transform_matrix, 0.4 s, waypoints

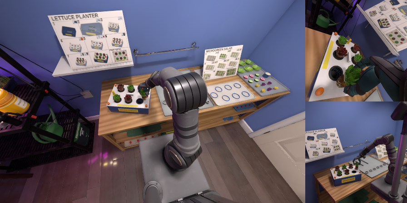R 486 95 953, 0 0 -100, 80 60 0, 51, tips 13 8 104, 20 71 105, 5 71 105. Base. Head -13 55. Camera 10 142 1516, 56 -13 -82, -23 -97 0
matrix: -0.599 0.801 -0.001 0.486 0.801 0.599 -0.002 0.095 -0.001 -0.002 -1.000 0.953; gripper: 0.051; thumb: 0.013 0.008 0.104; index: 0.020 0.071 0.105; middle: 0.005 0.071 0.105
base: 0.000 0.000 0.000
head: -0.231 0.956

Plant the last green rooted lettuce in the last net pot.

matrix: -0.648 0.762 -0.005 0.485 0.762 0.648 0.006 0.136 0.008 0.000 -1.000 0.941; gripper: 0.036; thumb: 0.013 0.017 0.104; index: 0.020 0.066 0.105; middle: 0.005 0.065 0.104
